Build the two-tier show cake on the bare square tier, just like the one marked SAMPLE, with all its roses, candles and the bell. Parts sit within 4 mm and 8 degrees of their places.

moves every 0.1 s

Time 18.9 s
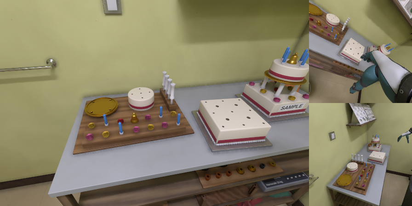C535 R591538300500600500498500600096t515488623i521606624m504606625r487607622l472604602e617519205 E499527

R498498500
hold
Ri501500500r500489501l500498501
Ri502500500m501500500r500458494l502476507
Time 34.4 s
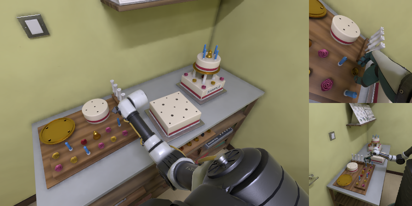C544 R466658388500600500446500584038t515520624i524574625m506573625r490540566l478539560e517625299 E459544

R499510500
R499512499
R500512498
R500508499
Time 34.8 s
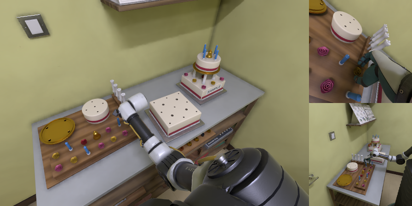C544 R466663388500600500446500584038t515520624i524574625m506573625r490540566l478539560e517625298 E459544

hold
R500500499
hold
Rt500504500i500496500m500496500
hold
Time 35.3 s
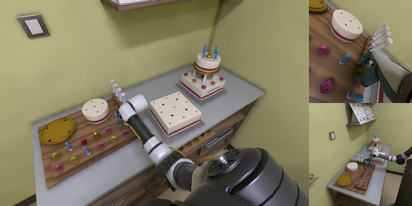C544 R466665388500600500446500584038t515520624i524574625m506573625r490540566l478539560e517625298 E459544

Ri500496500m500496500
Rt500503500i500496500m500496500
Rt500503500i500496500m500496500
Ri500496500m500496500
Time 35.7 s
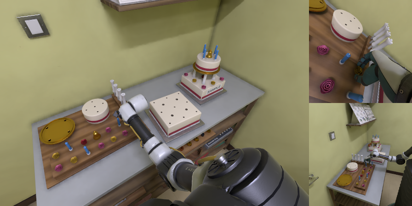C544 R466665388500600500446500584028t515525624i524568625m506568625r490540566l478539560e517625298 E459544

Rt500503500i500496500m500496500
Rt500503500i500496500m500496500
Rt500501500i500495500m500496500
Rt500499500i500499500m501500500
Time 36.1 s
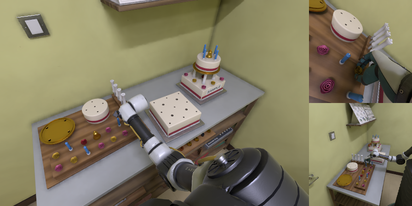C544 R466665388500600500446500584022t515526624i524564626m506563625r490540566l478539560e517625298 E459544

Rt500506499i500498499m500499499l500500499
Rt501512497i499497498m500497498r500500497l501500497
Rt501516496i499494498m500494498
Rt501513496m500494498r500500497l501501497
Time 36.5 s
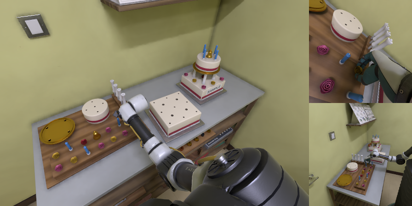C544 R466665388500600500446500584021t515528624i524564625m506563625r490540564l479539558e517625298 E459544

R500493498t501513497i499493498r500500497l501501497
R500486499
R501475499r500500497l500500498
R502464499r500501497l500500498
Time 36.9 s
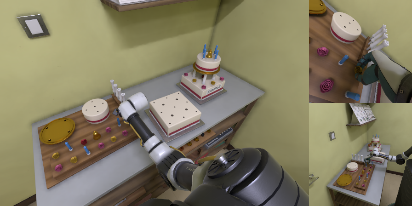C544 R466660388500600500446500584020t515528624i524564625m506563625r490540560l479540554e517625299 E459544

R509456500500502500500
R520455502500504500500t502513497r500501498l500501498
R532460504500507499500
R541468507500509500500
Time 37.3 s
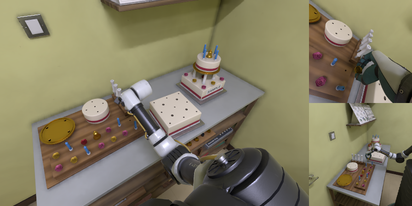C544 R473643389500600501451500587020t515529624i524564625m506563625r490541558l478541552e523623303 E459544

R546476511499511500500r500501499l500501499
R547483515499512500500
R547489519500512500500
R545493523500512500500r499501499
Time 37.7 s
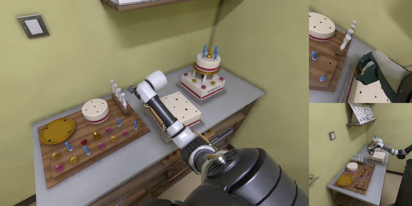C544 R492636395500600500465500594020t515529624i524564625m506563625r490542557l478542551e540619309 E459544

R544497526500513499500
R542500530500513499500
R539503533500512500500
R535506535501512500500
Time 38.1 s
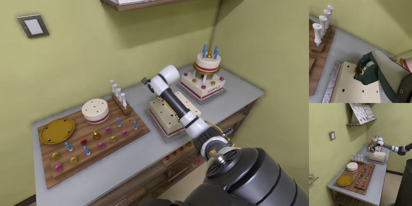C544 R509637408500600499482501598020t515529624i524564625m506563625r490542556l478542551e549612315 E459544

R530508532501510500500
R522509527501508499500
R513507517501505499500
R505503507
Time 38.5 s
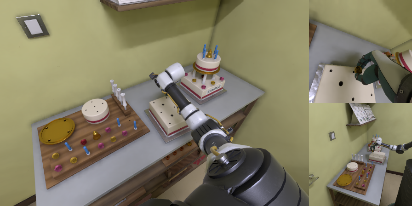C544 R519641419500600500494500600020t515529624i524564625m506563625r490542556l478542551e547608319 E459544

hold
hold
hold
R499499498500501500500
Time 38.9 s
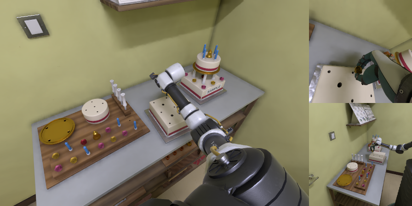C544 R520641420500600500494500600020t515529624i524564625m506563625r490542556l478542551e546608320 E459544

hold
hold
hold
R500499498
R501500498
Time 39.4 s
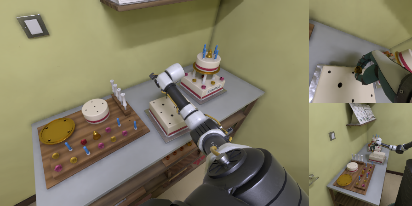C544 R520641419500600500495500600020t515529624i524564625m506563625r490542556l478542551e546608319 E459544

R502502498
R501504499
R500505499
R499504498
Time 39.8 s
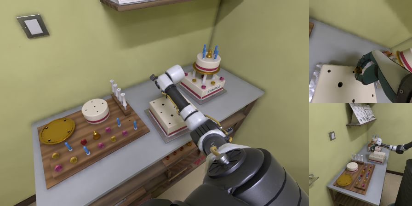C544 R520643419500600500495500600020t515529624i524564625m506563625r490542556l478542551e546609319 E459544

R500504498
R500504498
R500504499
R500504499
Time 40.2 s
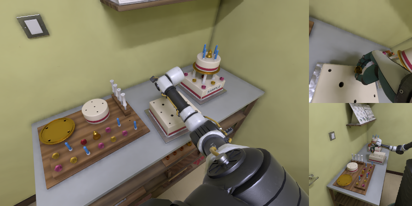C544 R520646419500600500495500600020t515529624i524564625m506563625r490542556l478542551e546610318 E459544

R500504498
R500504498
R500504498
R500503499
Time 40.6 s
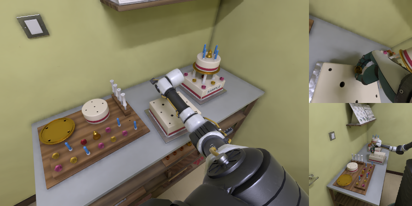C544 R520648419500600500495500600020t515529624i524564625m506563625r490542556l478542551e545610318 E459544

R499504499
R499504499
Rt503513496r500501500
hold
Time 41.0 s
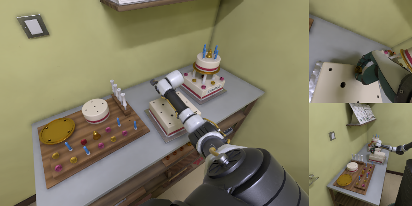C544 R520650420500600500495500600020t515529624i524564625m506563625r490542556l478542551e545610318 E459544

R500498499
hold
hold
hold
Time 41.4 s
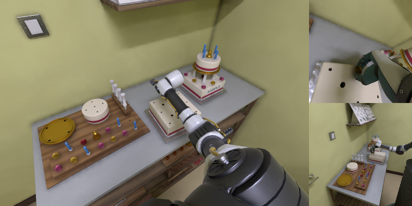C544 R520650420500600500495500600020t517528624i524564625m506562625r490543556l478542551e545610318 E459544

hold
hold
R499498498t501508498i499496499m500497499
Rt500501500i500499500m500499500
Rt500498500i500502500m500502500
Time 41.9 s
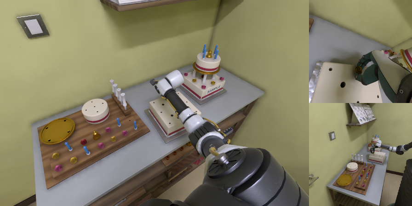C544 R520650419500600500495500600020t517528624i524564625m506563625r490543556l478542551e545610318 E459544

Rt500496500i500504500m500504500
Rt500495500i500506500m500508500r500499501l500499501
Rt499495500i500505500m500507500r500500503l500500503
Rt499498500r500498506l501498505
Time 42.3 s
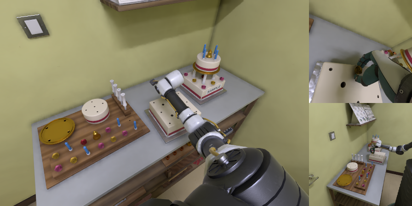C544 R520650419500600500495500600032t516523624i524570625m506570625r490542557l478541552e545610318 E459544

Rr500499504l500499503
R500495499l501498505
R500486499r500500502
R498474497500499500500t499498500i500503500m500503500
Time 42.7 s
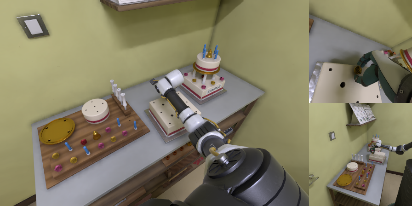C544 R520648419500600500495500600034t516522624i524571625m506571625r490541562l479539558e545610318 E459544

R495462493500497500500r500500502l500500502
R488458487500493500500r500500502
R477463476500488500500t500499500
R467475467500483500500
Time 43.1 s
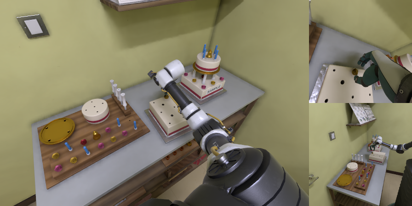C544 R515634415500600500486500599039t515520624i524574625m506574625r490541565l478539560e549608319 E459544

R462488463500481501500r500499501
R460498462499480501500
R461505462499479500500r500499501
R461509462499479500500
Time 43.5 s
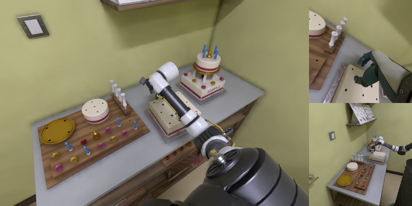C544 R501631402500600501463500593039t515520624i524574625m506574625r490540566l478539560e549613314 E459544

R461513462499480500500
R461515462500480501500
R461518462500480501500
R461520462500480500500
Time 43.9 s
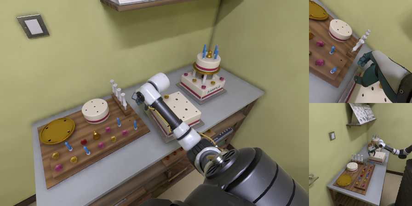C544 R484639385500600500435500576039t515520624i524574625m506574625r490540566l478539560e542621306 E459544

R461523463499480500500
R462525464499481500500
R464527465500482500500
R469527469500484501500
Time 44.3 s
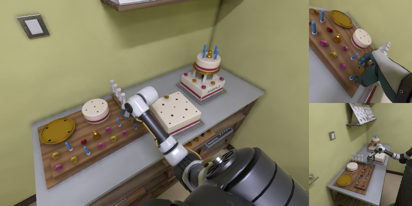C544 R469649371500600500417500556039t515520624i524574625m506574625r490540566l478539560e529628296 E459544

R476527476500487501500
R484522484500492500500
R493512492500496500500
R498502497
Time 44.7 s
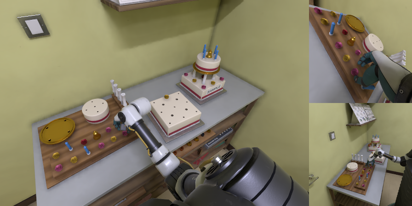C544 R462658364500600500411500545039t515520624i524574625m506574625r490540566l478539560e524630290 E459544

hold
hold
hold
R500506499
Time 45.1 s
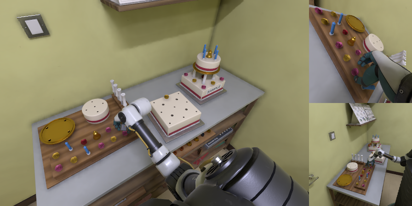C544 R462658364500600500411500545039t515520624i524574625m506574625r490540566l478539560e524630290 E459544

R500514499
R500517498
R499512499
R499506499
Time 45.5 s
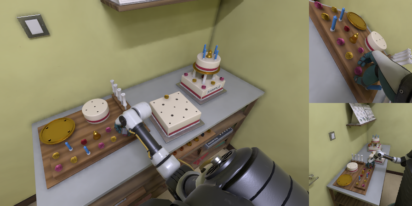C544 R462665364500600500411500545039t515520624i524574625m506574625r490540566l478539560e525630289 E459544

hold
hold
Rt500504500i500495500m500496500
hold
Rt500504500i500495500m500496500
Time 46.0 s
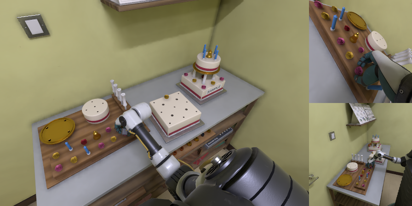C544 R462665364500600500411500545035t515522624i524572625m506572625r490540566l478539560e525630288 E459544

Rt500504500i500495500m500496500
Ri500495500m500496500
Rt500503500i500495500m500496500
Rt500504500i500495500m500496500
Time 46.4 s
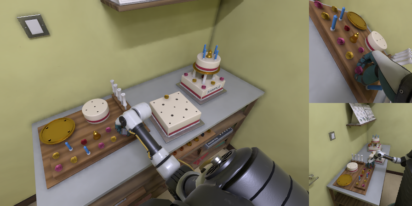C544 R462665364500600500411500545025t515526624i524565625m506567625r490540566l478539560e525630288 E459544

Ri500495500m500496500
Rt500499500i499500500m500496500
Rt500502500i499498500m499500500
Rt501508498i499496499m500499499r500500499l501500499
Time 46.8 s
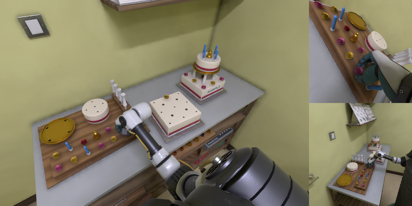C544 R462665364500600500411500545023t515526625i524563626m506564625r490540566l478539560e525630288 E459544

Rt501514497i499493498m500497498r500500497l501500497
R500497499t501512497i499494498
R500490499i499493498m500495499r500500497l501500497
R500479499r500500497l501501497
